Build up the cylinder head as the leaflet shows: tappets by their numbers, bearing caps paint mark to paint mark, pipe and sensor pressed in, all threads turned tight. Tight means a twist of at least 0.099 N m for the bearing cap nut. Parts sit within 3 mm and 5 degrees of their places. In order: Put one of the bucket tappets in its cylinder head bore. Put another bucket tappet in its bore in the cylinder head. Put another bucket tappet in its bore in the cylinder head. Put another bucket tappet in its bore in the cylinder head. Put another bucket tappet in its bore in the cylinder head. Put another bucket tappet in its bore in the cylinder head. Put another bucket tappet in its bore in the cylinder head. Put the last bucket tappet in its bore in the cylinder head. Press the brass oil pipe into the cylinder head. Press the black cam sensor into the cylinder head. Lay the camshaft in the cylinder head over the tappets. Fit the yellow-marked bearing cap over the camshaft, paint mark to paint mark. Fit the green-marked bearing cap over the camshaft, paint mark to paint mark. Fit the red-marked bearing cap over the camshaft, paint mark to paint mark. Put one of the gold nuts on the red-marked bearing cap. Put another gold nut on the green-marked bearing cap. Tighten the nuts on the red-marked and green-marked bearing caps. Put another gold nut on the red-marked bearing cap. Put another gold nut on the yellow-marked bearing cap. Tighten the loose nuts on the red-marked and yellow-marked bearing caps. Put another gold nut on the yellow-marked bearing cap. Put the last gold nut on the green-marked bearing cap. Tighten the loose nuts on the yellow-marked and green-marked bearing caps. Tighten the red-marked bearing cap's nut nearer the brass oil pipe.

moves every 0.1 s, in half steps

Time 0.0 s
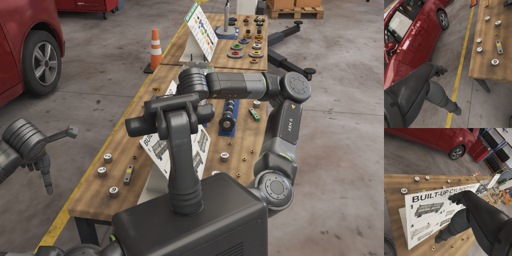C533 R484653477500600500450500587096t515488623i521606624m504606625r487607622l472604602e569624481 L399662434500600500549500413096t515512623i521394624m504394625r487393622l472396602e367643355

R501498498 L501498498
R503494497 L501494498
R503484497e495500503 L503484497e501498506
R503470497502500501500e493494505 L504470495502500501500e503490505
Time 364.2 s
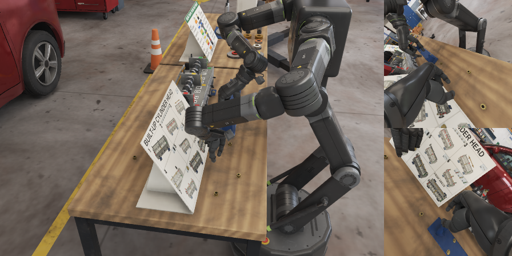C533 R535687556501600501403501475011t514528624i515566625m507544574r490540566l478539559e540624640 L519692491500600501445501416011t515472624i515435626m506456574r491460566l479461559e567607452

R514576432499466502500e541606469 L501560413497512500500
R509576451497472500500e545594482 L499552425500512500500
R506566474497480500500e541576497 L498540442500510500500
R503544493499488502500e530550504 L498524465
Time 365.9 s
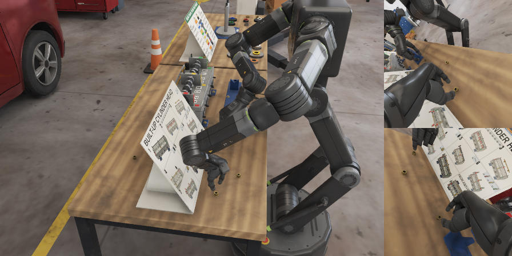C533 R536703546500600500410500457011t514528624i515566625m507544574r490540566l478539559e550646636 L519706475500600500435500424013t515473624i515433626m506456574r491460566l479461559e561613456

R500498503 L500534503499506502500
L502528501
L502524501500502500500
L502512501
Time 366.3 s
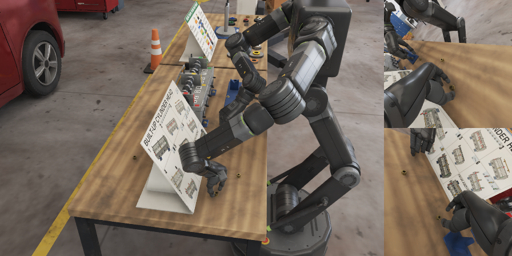C533 R536703546500600500410500457011t514528624i515566625m507544574r490540566l478539559e550646636 L518713474500600500433500425014t515474624i515433626m506456574r491460566l479461559e558617458

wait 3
L502498501
L500498503
hold
hold
L500498503
hold
hold
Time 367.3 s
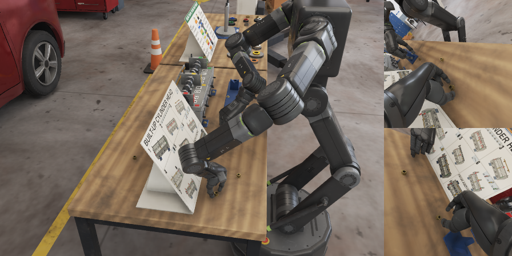C533 R536703546500600500410500457011t514528624i515566625m507544574r490540566l478539559e550646636 L518714475500600500433500426014t515474624i515433625m506456574r491460566l479461559e558618458

R500514500t501498500i500501500e516522500
R500530500497500500500e528540500
R502536501t500498500i500501500e534544502 Li499499500
R500532503e534542499
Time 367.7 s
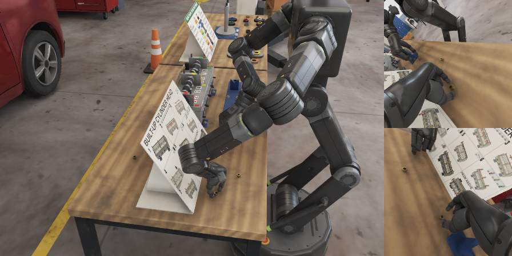C533 R536709546500600499410500457014t515527624i515567625m507544574r490540566l478539559e555653637 L518714475500600500433500426014t515474624i515433625m506456574r491460566l479461559e558618458

R500528503e530534498 Li500499500
R500524503e522524495
R502512501
R502504501
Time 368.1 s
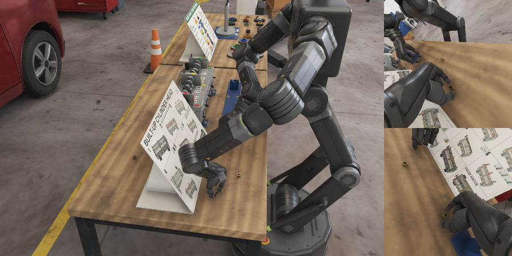C533 R536714546500600499410500457014t515526624i515567625m507544575r490540566l478539559e560658637 L518714475500600500433500426014t515474624i515433625m506456574r491460566l479461559e558618458

hold
hold
Rt500504500i500498500e505506497 Lt500497500i500503500
Rt500506500i500496500e511512496 L502498501500498500500t500495500i500505500
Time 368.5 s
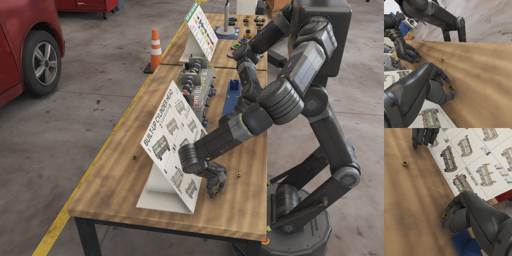C533 R536714546500600499410500457012t515528624i515566625m507544574r490540566l478539559e560658637 L518714475500600500433500426012t515472624i515433626m506456574r491460566l479461559e558618458

Lt500495500i500505500
Rt500505500i500496500e514512496 L502498501499500502500t500496500i500506500
Rt500505500i500496500 Lt500496500i500506500
Ri500496500 Lt500496500i501506500
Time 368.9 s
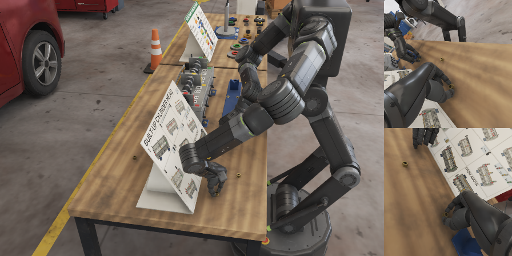C533 R536714546500600499410500457003t515534625i515561625m507544574r490540566l478539559e563661637 L518714475500600500434500425004t515467624i515440626m506456574r491460566l479461559e558617458

Rt500505500i501495500 Lt500496500i501506500
Rt500502499i500498499 Lt500498500i501504499
Rt501507497i501493497m500500498r500500499l501500499 Lt501493498i502509497m500500498r499499499l500500499
Rt501513495i502488495m500500497r500500497l501500497 Lt501488495i502513494m500500497r500500497l500500497
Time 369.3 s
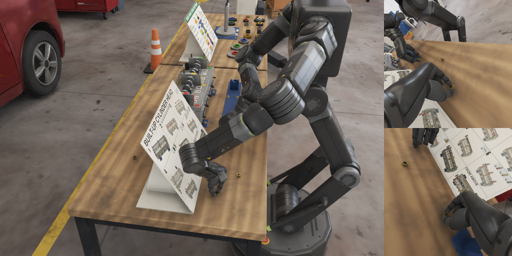C533 R536714546500600499410500457001t515536624i516559625m507544573r490540566l479539559e563661637 L518714475500600500434500425002t515466625i516442626m506456573r490460565l479461559e558617458

Rt501514495i502487496m500500497 Lt502485494i502514494m500500497r500500497l501500497
Rm500500497r500500497l501500497 Li502514495m500500497r500500497
R502494501m500500497r500500497l501501498e505506497 L500492503m500500497r500500497l501499498
R500486503m500500497r500500497l501501498e511510496 L500486503m500500497r500500497l500500498
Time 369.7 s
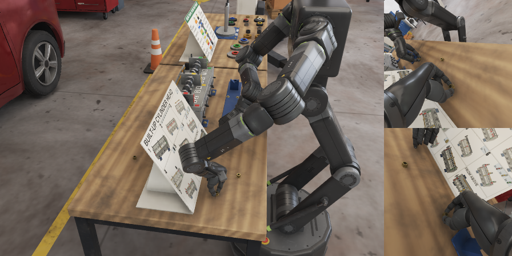C533 R536713546500600499410500457000t515536624i516559625m507544570r490540561l479540555e563661637 L518713475500600500433500425001t515465624i516442626m506456570r490460561l479460555e558617458

R500470503t502513496m500500497r500500497l500500498e511510496 L501468506500496500500t501486496i502515495m500500497r500500497l500500498
R500450503500502500500 L500448510500490500500m500500497r500500497l500500498
R496424512500504500500m500500497r500501497l500500498 L495434529500478500500
R490404522500504500500e465466508 L490430551500468500500t502486495m500500497r500499498l500499498
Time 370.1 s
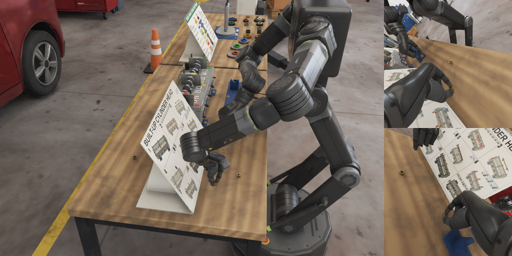C533 R535701547500600499409500458000t515536624i516559625m507544566r490540558l479540553e563661638 L517702479499600500442499418001t515466624i516443626m506456566r491460558l479460553e562613455

R481402536500506500500i502487495m500500497l500501498e458458520 L487436567500462500500
R473408550502506501500m500500497r499501498e463460527 L485444576501462498500
R467418563500508500500e473466540 L486452581501462498500m500499498r499499499l500499499
R462428572501508498500 L485456583502460501500
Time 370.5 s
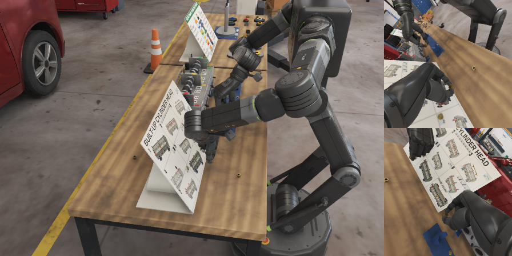C533 R529682559500600499407499463000t515536624i516559625m507544563r490541556l479541551e556653645 L514691495500600499468500405001t515465624i516443626m506455564r490459557l478459551e567608452

R457438579501508498500m500501499r500502499l500501499 L483458584502460501500
R453446583500506500500 L483460584500460500500r500498499
R451456586500506500500 L485462586500460500500
R451462589500508500500 L484462587502460501500e490490502
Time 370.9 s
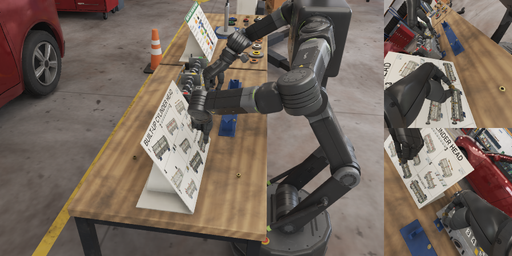C533 R518672577500600499405500468001t515536624i516559625m507545562r490543556l478542550e554647658 L510683513500600499497499400001t515465624i516443626m506455563r490457556l478458551e567607452

R450466591500508500500 L484464587502462501500
R450470591502508501500 L485464586502462501500
R449474592502508501500 L485464586501460498500
R450476594500506500500 L484462587501460498500
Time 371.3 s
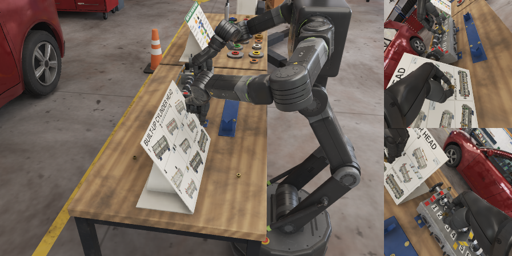C533 R507666596500600500404500473001t515536624i516559625m507545562r490543556l478542550e557642672 L506676531500600500525500403001t515465624i516443626m506455563r490457556l478458551e562606454

R449476595500506500500 L485462588500460500500
R449476595500508500500 L485462588502460501500
R450478594500508500500 L484464587502460501500
R450482594502508501500 L484464587500460500500e437494547
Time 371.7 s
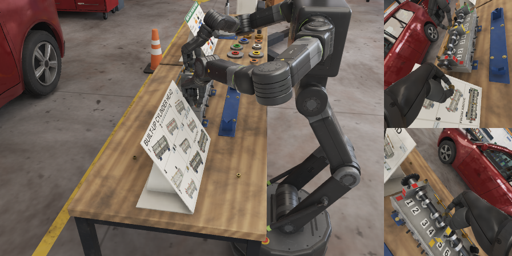C533 R496661616500600500402500478001t515536624i516559625m507545562r490543556l478542550e561637684 L502669550500600500552500415001t515465624i516443626m506455563r490457556l478458551e552605460

R453490588502508501500 L485466586500460500500e433492554
R457498579500506500500 L485466586502460501500
R475516550500504500500 L486470584500460500500
R492524519 L486470581500460500500
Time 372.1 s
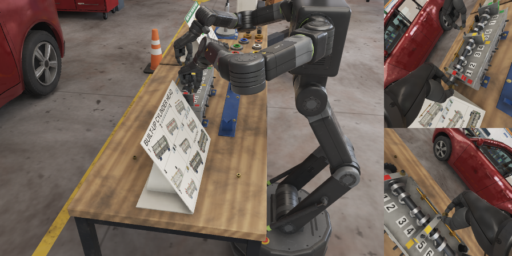C533 R488663630500600500402500482001t515536624i516559625m507545562r490543556l478542550e565634689 L498662568500600500574500433001t515465624i516443626m506455563r490457556l478458551e537605473

R503522503 L487482574500462500500t503486496
L490494564502466501500
L495512537500478503500
L500526513499490502500e488508521
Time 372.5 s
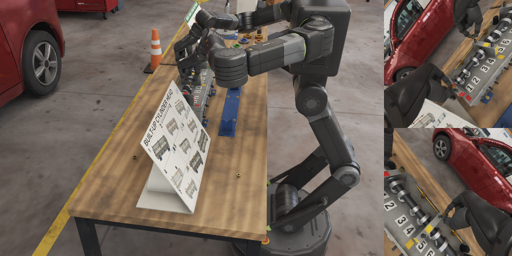C533 R488665630500600500402500482001t515536624i516559625m507545562r490543556l478542550e566636689 L496663579500600500586500449002t516465624i516443626m506455563r490457556l478458551e527607487

L503522500e497506507
hold
hold
hold
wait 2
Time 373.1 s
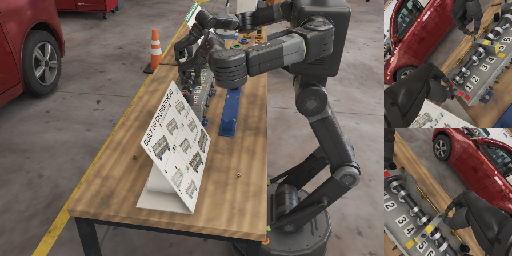C533 R488665630500600500402500482001t515536624i516559625m507545562r490543556l478542550e566636689 L496665579500600500587500450002t516465624i516443626m506455563r490457556l478458551e527607488

hold
R504498498
hold
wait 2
R503506500 L499506494
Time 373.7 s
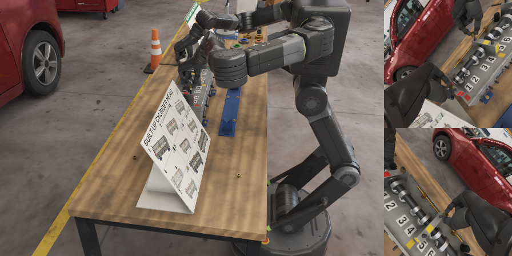C533 R488665629500600500402500482001t515536624i516559625m507545562r490543556l478542550e566636689 L496665579500600500587500450002t516465624i516443626m506455563r490457556l478458551e527607488

R503514500 L498512490
R503514500 L498514493
R503510500 L501510498
L503506500
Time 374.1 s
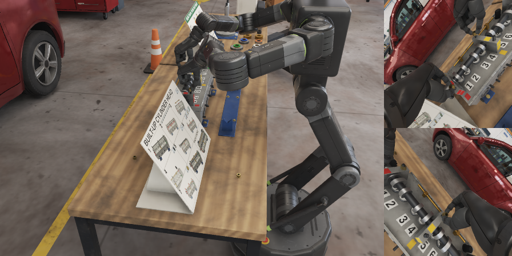C533 R489668629500600500402500482001t515536624i516559625m507545562r490543556l478542550e566637689 L496668578500600500587500450002t516466624i516443626m506455563r490457556l478458551e528609487

R502500501 L503502500
hold
hold
R503502500t502515495i502487495 L503502500t501484495i503516494
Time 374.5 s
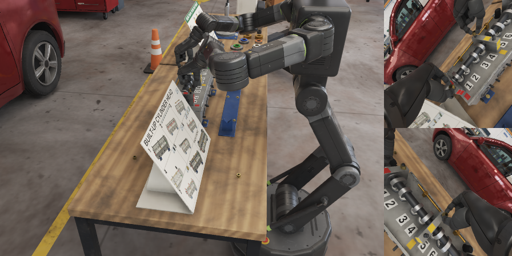C533 R489668630500600500402500482001t515536624i516559625m507545562r490543556l478542550e567637689 L496668578500600500587500450002t516466624i516443626m506455563r490457556l478458551e528609487

R503506500i502486495 L503506500t501483494i503517493
R503508500t502516494 L501508498
R501506498500506500500i502485494 L500506500500506500500
R500502500500540500500 L502502501500538500500
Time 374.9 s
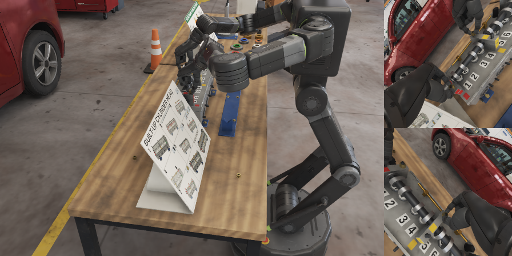C533 R489670630500600500401500487001t515536624i516559625m507545562r490543556l478542550e567638689 L496670578500600499584500446002t516466624i516444626m506455563r490457556l478458551e528610487

R500498500500574500500 L503500500500574500500e510466478
R500498500500582500500 L503500500501582498500
R500496500500574500500 L503498500501574498500
R499496502500570500500 L504498501500568500500
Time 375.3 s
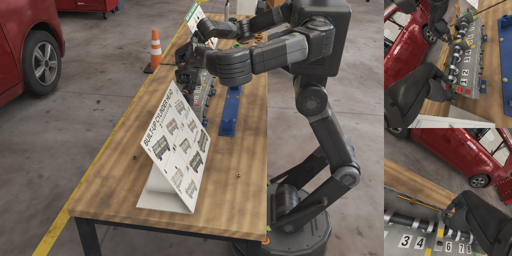C533 R489670629500600499410501543001t515535624i516558624m507545562r490543556l478542550e562642679 L496670578500600499541499409001t516465624i516442626m506455563r490457556l478458551e529604484

R500496503502568501500 L504498501502568501500
R502496501502568501500t503517494i502487495 L506498502500568500500
R500496500501568498500e463486450 L506498502501568498500e491546521
R501496498501562498500e449430484 L506498502501564498500
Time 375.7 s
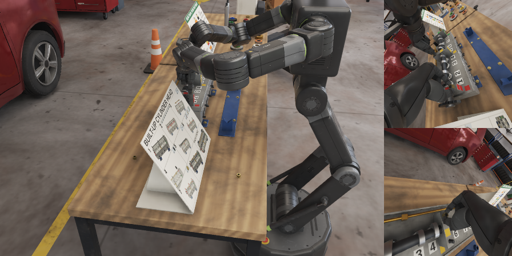C533 R489670629500600499440501580001t514536624i516558624m507545562r490543556l478542550e555643668 L496670579500600500494500400001t516465624i516442626m506455563r490457556l478458551e528608487

R503496500500556500500e445392504 L506498502500558500500
R502496504500556500500e451392497 L506498502500554500500
R503496503498560499500e456406478 L504498501500558500500
R503498503500576497500t505517494e457410455 L506498499499576502500
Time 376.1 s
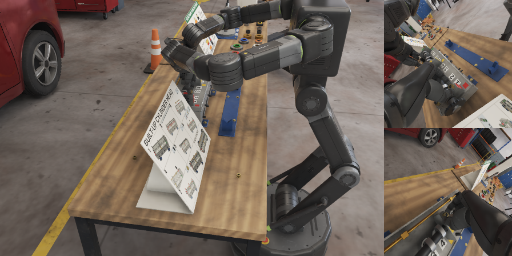C533 R489670629500600500480500598001t514536624i516558625m507545562r490543556l478542550e545622666 L496670579500600501452500412001t515465624i516442626m506455563r490457556l478458551e525612494

R503496503500588497500e462420441 L506498499497588500500
R503496503500582500500e474442446 L504498501498582499500
R503496503500564500500e484466456 L504498501500562500500
R503496503500536500500 L504498498499534502500
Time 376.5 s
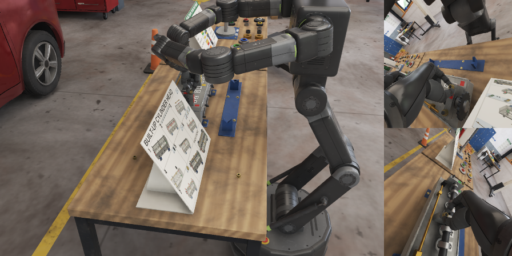C533 R489670629500600500533500594001t515536624i516558625m507545562r490543556l478542550e539610656 L497670579500600501414501449001t515465624i516443626m506455563r490457556l478458551e520613508

hold
hold
R503496503500498500500t503512496i502491497e498490499 L503498500t501488496i502513495
R503496503500488500500t500504499i500497499e499480504 L503498500500488500500t501497499i501504499
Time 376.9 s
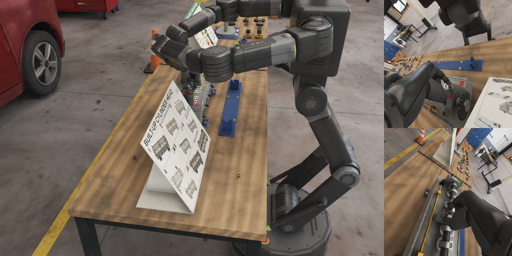C533 R489670629500600500533500594001t515536624i516559625m507545562r490543556l478542550e539609655 L497670579500600500414500450002t514466624i516443626m506455563r490457556l478458551e520613510

R503496503500452500500t500499500i500501500e504472527 L503498500500452500500t500501500i500499500
R503496503500416500500t500499500i500501500 L501498498499414502500i500498500
R504498501500396500500t500499500i500502500e518466563 L501498498499394502500t501501500i500498500
R503498500498396499500 L500496500500392500500t501502500i500498500
